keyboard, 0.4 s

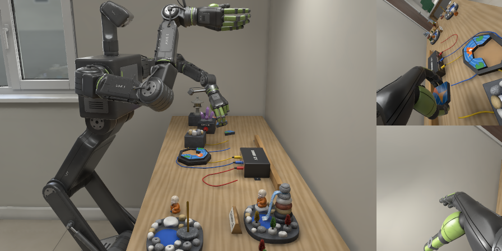R 165 -52 1258, 88 -15 44, 47 23 -85, 96, tips 15 -12 123, 21 106 124, 4 106 125, -13 107 122, -28 104 102. L 149 443 1626, 27 96 -5, -15 10 98, 46, tips 15 -15 124, 24 -75 125, 6 -77 125, -10 -42 58, -22 -41 52. Base. Camera 579, 0 27 96, 100 1 0

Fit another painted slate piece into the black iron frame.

L> a85 f14 s48 i4 e23 j7 x14
